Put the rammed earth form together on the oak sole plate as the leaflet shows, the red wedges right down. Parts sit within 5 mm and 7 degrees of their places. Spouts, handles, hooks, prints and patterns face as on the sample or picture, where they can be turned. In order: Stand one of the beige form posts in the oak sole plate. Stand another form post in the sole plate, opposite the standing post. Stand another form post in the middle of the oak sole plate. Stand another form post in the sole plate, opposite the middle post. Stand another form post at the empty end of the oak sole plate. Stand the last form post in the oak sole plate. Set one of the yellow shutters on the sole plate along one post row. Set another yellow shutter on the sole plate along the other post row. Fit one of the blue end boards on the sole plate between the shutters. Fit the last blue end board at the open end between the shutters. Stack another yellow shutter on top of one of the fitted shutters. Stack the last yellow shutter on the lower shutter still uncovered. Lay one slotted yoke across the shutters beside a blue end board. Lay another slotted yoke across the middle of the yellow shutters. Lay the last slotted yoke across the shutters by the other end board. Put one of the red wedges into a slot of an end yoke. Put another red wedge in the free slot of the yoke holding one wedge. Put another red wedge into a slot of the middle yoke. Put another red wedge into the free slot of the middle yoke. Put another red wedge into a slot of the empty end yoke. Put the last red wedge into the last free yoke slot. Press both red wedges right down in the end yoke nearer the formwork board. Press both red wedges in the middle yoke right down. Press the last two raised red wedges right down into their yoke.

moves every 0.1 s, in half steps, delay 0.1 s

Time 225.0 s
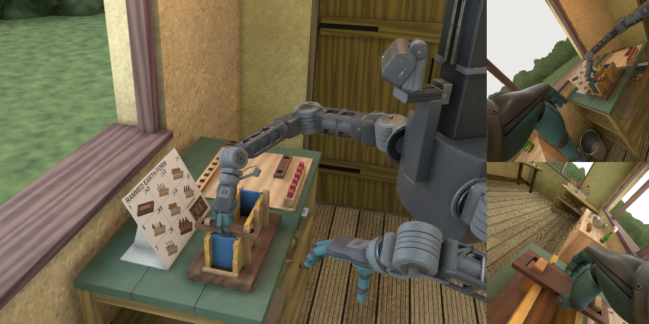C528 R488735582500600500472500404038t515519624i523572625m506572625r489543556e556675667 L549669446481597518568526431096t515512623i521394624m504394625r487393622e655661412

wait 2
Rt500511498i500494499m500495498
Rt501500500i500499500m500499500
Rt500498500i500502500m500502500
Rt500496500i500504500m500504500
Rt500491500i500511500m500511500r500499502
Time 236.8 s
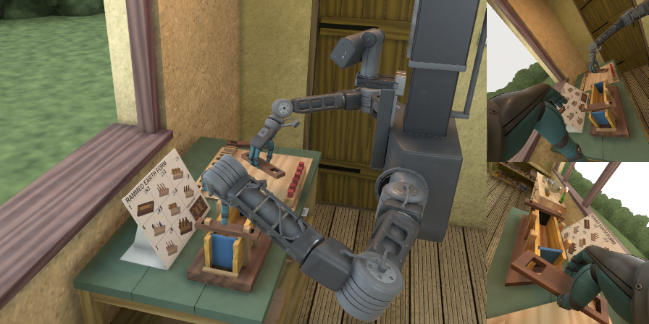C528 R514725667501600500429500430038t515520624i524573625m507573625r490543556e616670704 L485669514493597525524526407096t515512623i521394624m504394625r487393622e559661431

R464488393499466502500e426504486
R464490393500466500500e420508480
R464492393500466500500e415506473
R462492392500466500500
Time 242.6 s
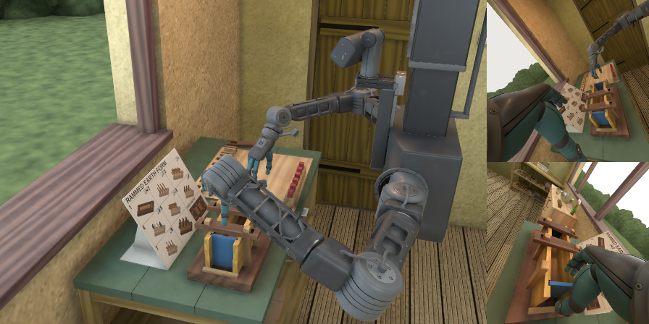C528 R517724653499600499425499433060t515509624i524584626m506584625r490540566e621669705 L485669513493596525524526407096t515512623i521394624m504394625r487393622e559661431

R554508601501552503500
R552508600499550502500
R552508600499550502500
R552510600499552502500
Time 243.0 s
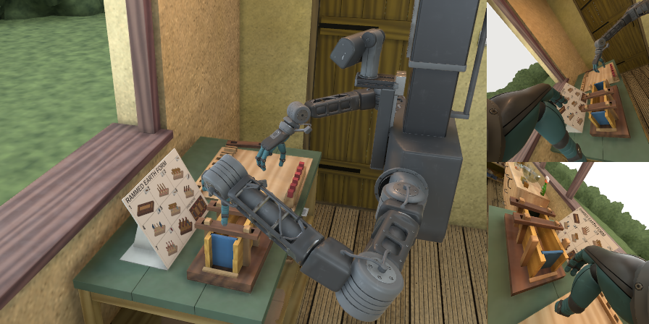C528 R528725675497600499406497466060t515509624i524584626m506584625r490540566e641666704 L485669513493597525524526407096t515512623i521394624m504394625r487393622e559661431

R552512600498552503500
R552514600498552503500
R554514601499552502500e560492481
R552514600499552502500e550494482
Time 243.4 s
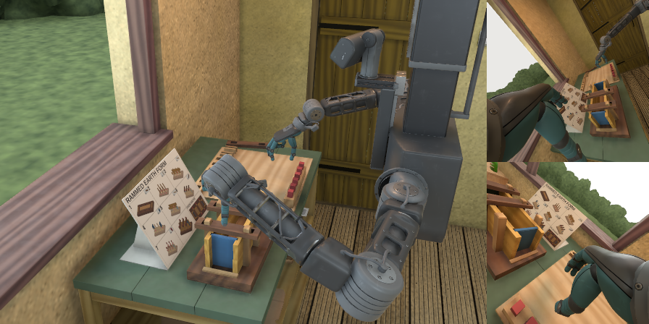C528 R540729699495600499401495509060t515509624i524584626m506584625r490540566e656663700 L485669513493597525524526407096t515512623i521394624m504394625r487393622e559661431

R552514600498552503500e540496483
R552516600496552502500e533496486
R553518599496552502500
R551516597498552503500
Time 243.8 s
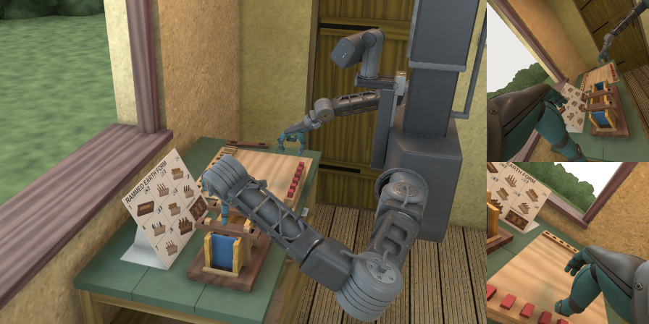C528 R549731718493600499409494541060t515509624i524584626m506584625r490540566e663662697 L485669514493597525524526407096t515512623i521394624m504394625r487393622e559661431

R553518599498552503500
R552520600498552503500
R552522600496552502500
R551522597496552502500
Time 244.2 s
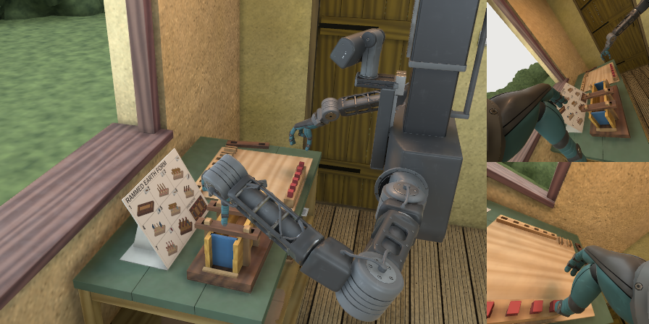C528 R560736739491600500431494573060t515509624i524584626m506584625r490540566e665661696 L485669514493597525524526407096t515512623i521394624m504394625r487393622e559661431

R551524597495552504500e491512506
R551526597495552504500
R550526596496552502500
R550528596496552502500
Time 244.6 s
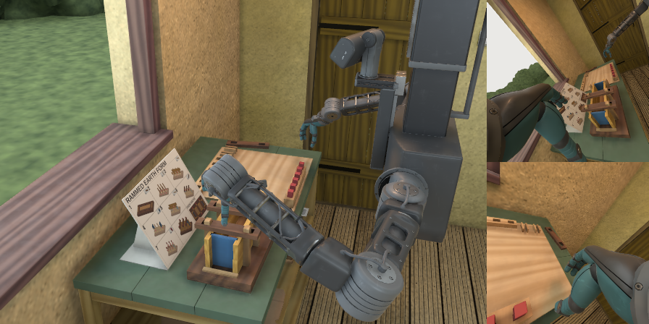C528 R571741760488599500464496593060t515509624i524584626m506584625r490540566e661663698 L485669513493597525524526407096t515512623i521394624m504394625r487393622e559661431

R550532596496550502500
R551536595498546503500
R547538593498538503500
R545542586499528502500
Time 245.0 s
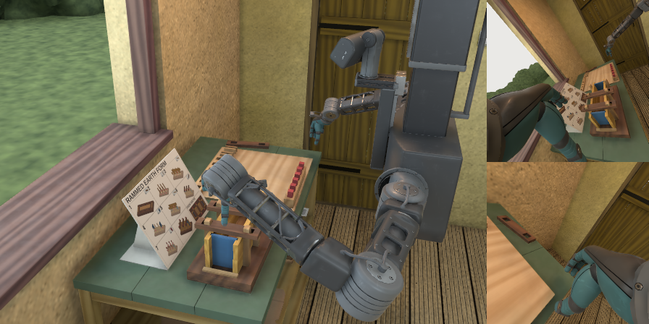C528 R581748781486599501498499600060t515509624i524584626m506584625r490540566e652666702 L485669514493597525524526407096t515512623i521394624m504394625r487393622e559661431

R539546575498518499500
R528544556500510500500
R518536535
R508524517
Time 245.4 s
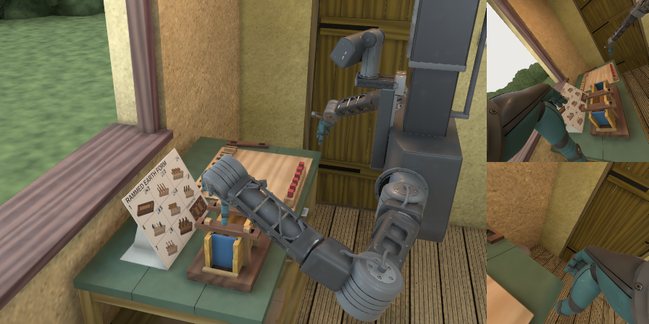C528 R588757795486599501511500599060t515509624i524584626m506584625r490540566e641670704 L485669514493597525524526407096t515512623i521394624m504394625r487393622e559661431

hold
hold
R500500500500502500500
hold
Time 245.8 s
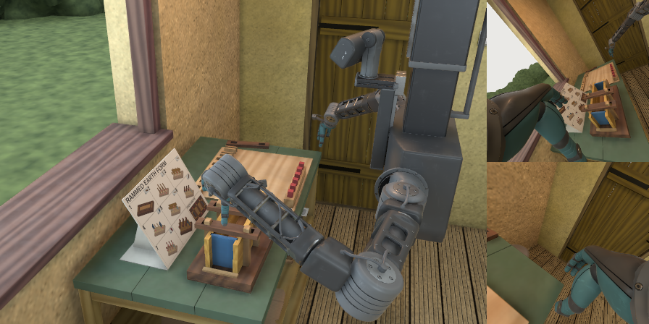C528 R589759797486599502511500599060t515509624i524584626m506584625r490540566e640671704 L485669514493597525524526407096t515512623i521394624m504394625r487393622e559661431

R500500500500500500500
B502500500
B509500500
B520500500
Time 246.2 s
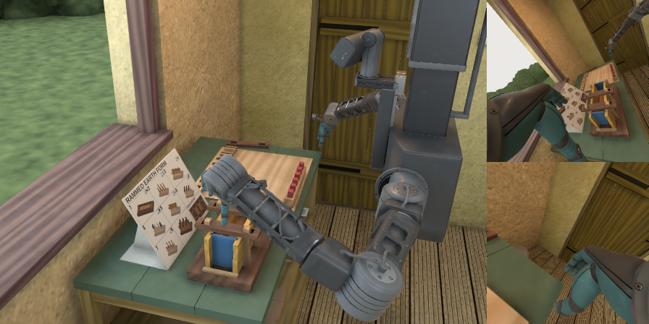C528 R588759797486599502511500599060t515509624i524584626m506584625r490540566e638671705 L485669514493597525524526407096t515512623i521394624m504394625r487393622e558661431

B532500500
B542500500
B550500500
B557500500
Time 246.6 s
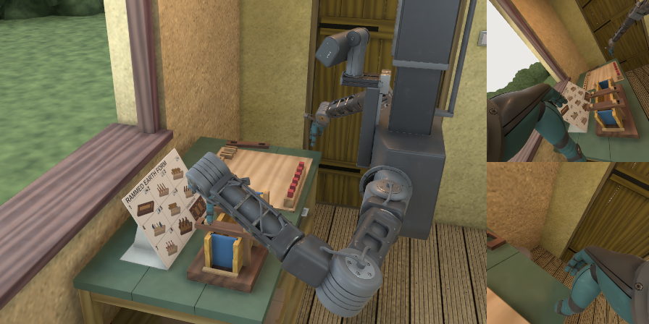C528 R572759802486599502511500599060t515509624i524584626m506584625r490540566e622671709 L468669518493597525524526407096t515512623i521394624m504394625r487393622e542661436

B563500500
B567500500
B569500500
B569500500
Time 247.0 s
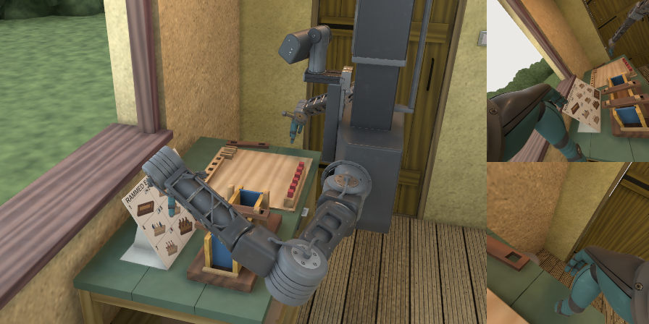C528 R548759808486599502511500599060t515509624i524584626m506584625r490540566e596671717 L445669525493597525524526407096t515512623i521394624m504394625r487393622e515661443

B567500500
B564500499
B559500499
B553500500
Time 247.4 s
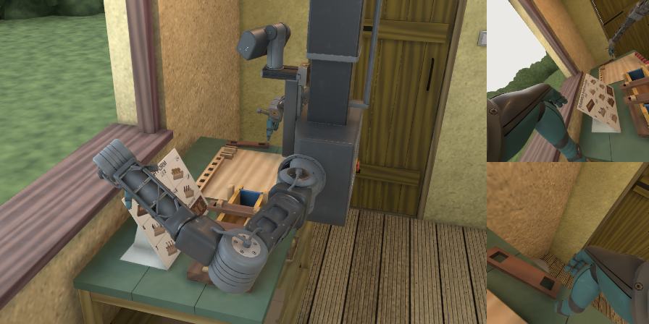C528 R521759816486599502511500599060t515509624i524584626m506584625r490540566e569671724 L417669533493597525524526407096t515512623i521394624m504394625r487393622e489661451

B545500500
B535500500
B525500500
B515500500
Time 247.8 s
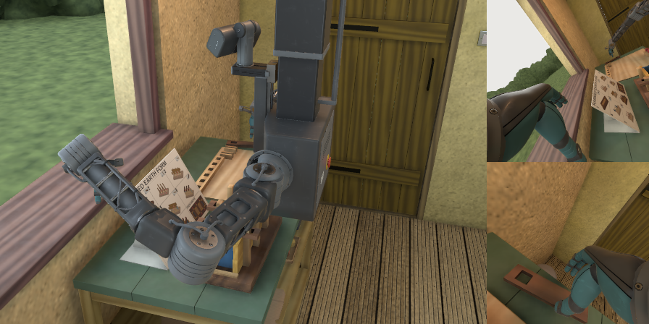C528 R503759821486599502511500599060t515509624i524584626m506584625r490540566e554671728 L399669538493597525524526406096t515512623i521394624m504394625r487393622e473661455

hold
hold
hold
hold
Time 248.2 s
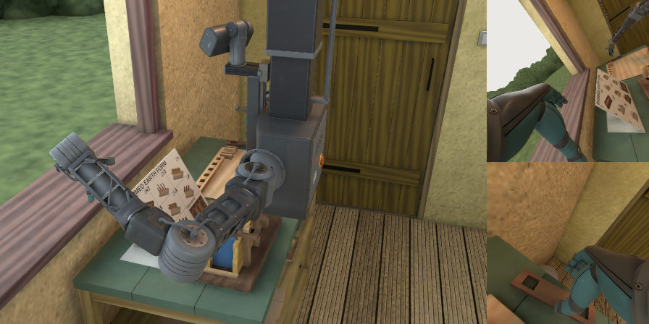C528 R502759821486599502511500599060t515509624i524584626m506584625r490540566e553671729 L398669538493597525524526406096t515512623i521394624m504394625r487393622e472661455

hold
hold
hold
R500522500
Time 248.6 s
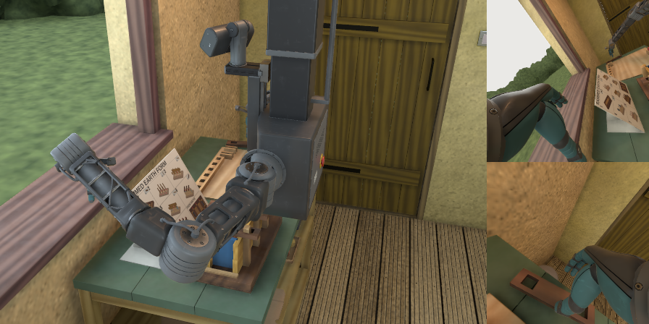C528 R502759821486599502511500599060t515509624i524584626m506584625r490540566e553671729 L398669538493597525524526406096t515512623i521394624m504394625r487393622e472661455

R501542498
R499546497500498500500
R501536498
R499518502
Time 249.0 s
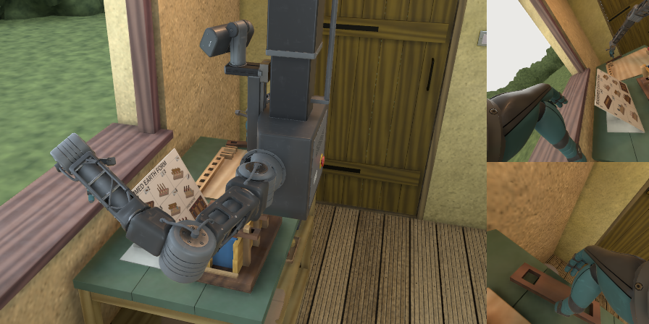C528 R502768821486599501510500599060t515509624i524584626m506584625r490540566e548674729 L398669538493597525524526406096t515512623i521394624m504394625r487393622e472661455

R499506502
R500500500
hold
hold
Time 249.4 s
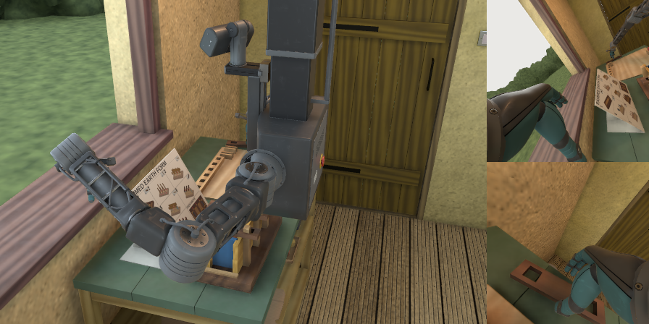C528 R502768821486599502510500599060t515509624i524584626m506584625r490540566e548674729 L398669538493597525524526406096t515512623i521394624m504394625r487393622e472661455

hold
R497514498
R495528497
R495532497500502500500
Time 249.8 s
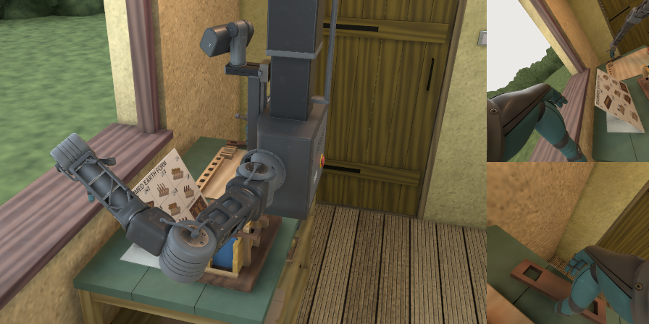C528 R502771821486599501510500599060t515509624i524584626m506584625r490540566e546676729 L398669538493597525524526406096t515512623i521394624m504394625r487393622e472661455

R498522499
R500512500
hold
hold
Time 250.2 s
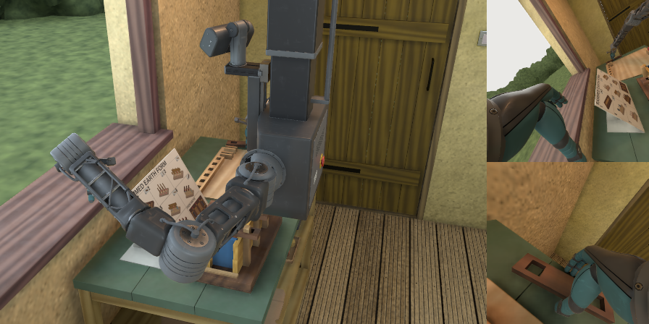C528 R501774821486599502511500599060t515509624i524584626m506584625r490540566e544678729 L398669538493597525524526406096t515512623i521394624m504394625r487393622e472661455

hold
Rt500505500i500496500m500495500
hold
Rt500505500i500495500m500495500
Rt500504500i500495500m500495500
Rt500504500i500495500m500495500
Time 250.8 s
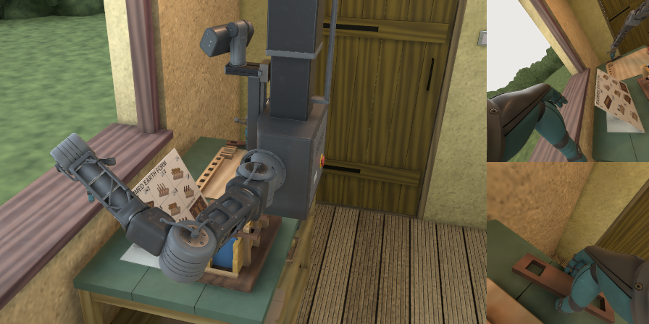C528 R501774821486599502511500599049t515514624i524579626m506578625r490540566e544678729 L398669538493597525524526406096t515512623i521394624m504394625r487393622e472661455

Rt500504500i500494500m500495500
Rt500504500i500494500m500495500
Rt500500499i500494500m500495500
Rt500505499i500498499m500498499
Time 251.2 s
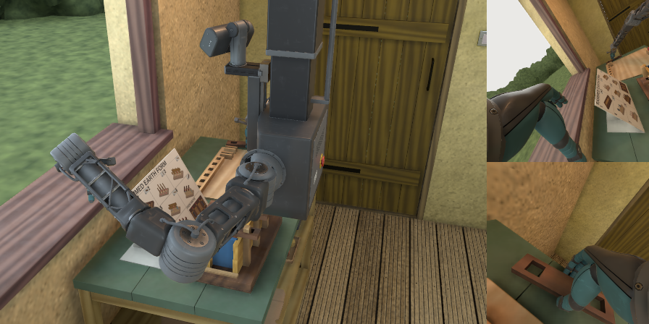C528 R501774821486599502511500599041t515517625i524573626m506573626r490540566e544678729 L398669538493597525524526406096t515512623i521394624m504394625r487393622e472661455

Rt501515497i499495498m500496498r500500498
Rt502523496i499492498m500493497r500500497
Rt502522495i499490498m500491497r500500497
Rt502522496i499488498m500489497r500500497
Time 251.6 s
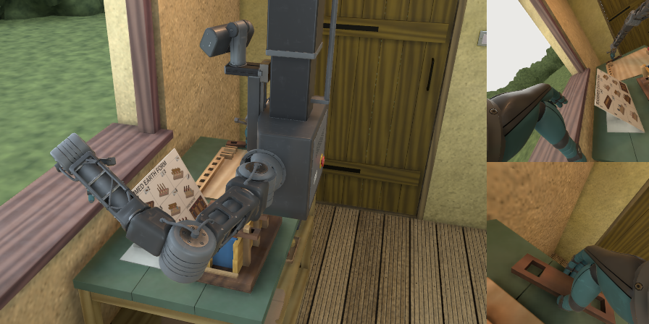C528 R501774821486599502511500599039t515519624i524573625m506573625r490540564e544678729 L398669538493597525524526406096t515512623i521394624m504394625r487393622e472661455

Rr500500497
Rr500500497
Rr500500497
R500490500
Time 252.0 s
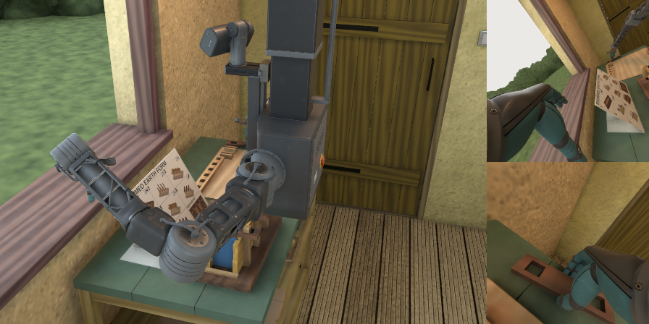C528 R501774821486599502511500599038t515519624i524572625m507573625r490541560e544678729 L398669538493597525524526406096t515512623i521394624m504394625r487393622e472661455

R500472500t502522495r500501497
R502452501
R502438501
R500442500r500501499
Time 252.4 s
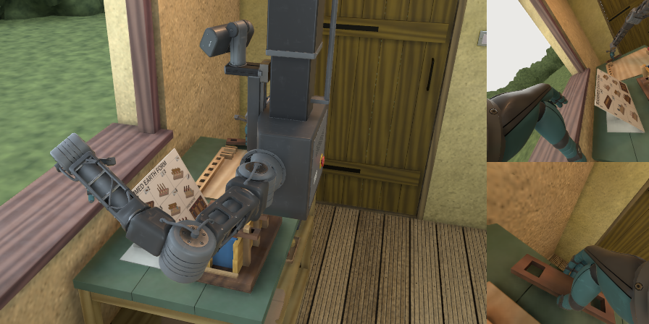C528 R501767821486599502511500599038t515519624i524572626m507572625r490541557e550673729 L398669538493597525524526406096t515512623i521394624m504394625r487393622e472661455

R500458500
R500476500
hold
hold
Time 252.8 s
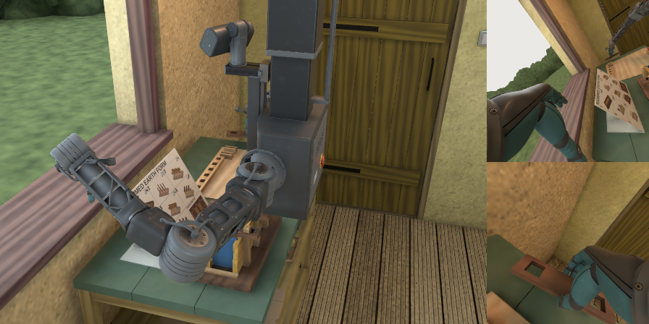C528 R501759821486599502511500599038t515519624i524572626m507572625r490542556e553671729 L398669538493597525524526406096t515512623i521394624m504394625r487393622e472661455

hold
hold
B499500500
B494500501
B485500504
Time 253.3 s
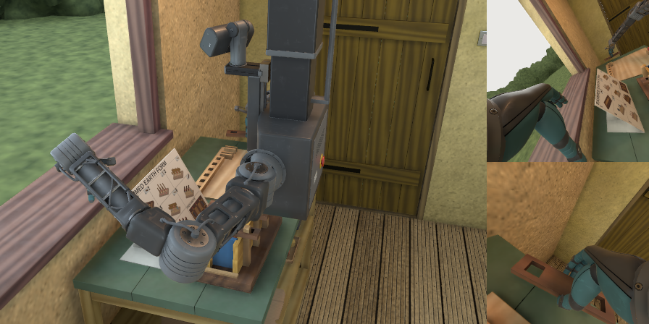C528 R501759821486599502511500599038t515519624i524572626m507572625r490542556e554671728 L398669538493597525524526407096t515512623i521394624m504394625r487393622e473661455

B474500507
B464500510
B454501513
B446501515
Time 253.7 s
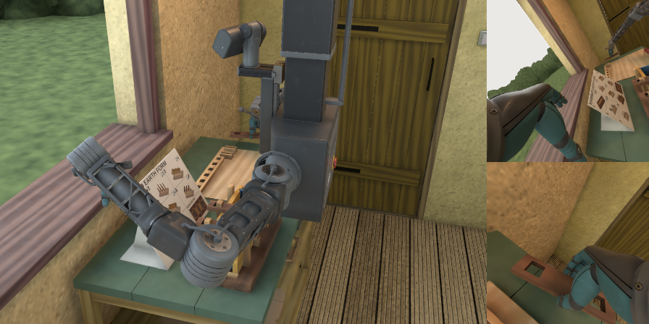C528 R509759816486599501508500600038t515519624i524572626m507572625r490542556e563671725 L413669530492597525527526407096t515512623i521394624m504394625r487393622e490661449

B440501516
B436503517
B433504519
B431504519
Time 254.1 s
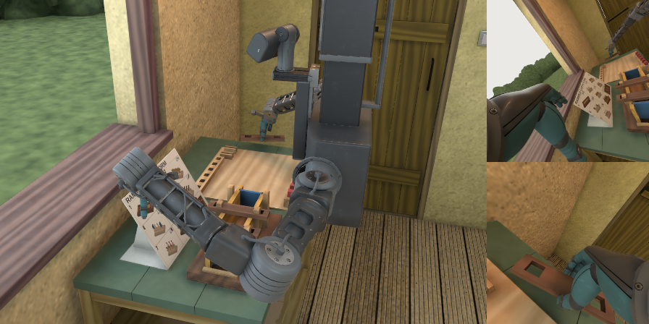C528 R524760804486599500503500600038t515519624i524572626m507572625r490542556e582671718 L446669514491597524532526409096t515512623i521394624m504394625r487393622e523661439

B432505519
B435506518
B439507517
B445507515
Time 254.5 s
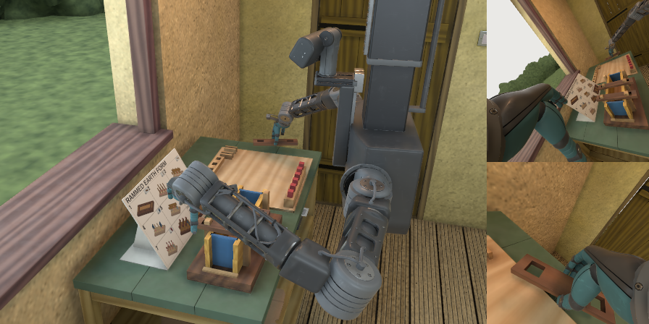C528 R538760795486599500498500600038t515519624i524572626m507572625r490542556e601671711 L473669501490597524536526411096t515512623i521394624m504394625r487393622e557661429

B452506514
B461505511
B470505508
B481503505
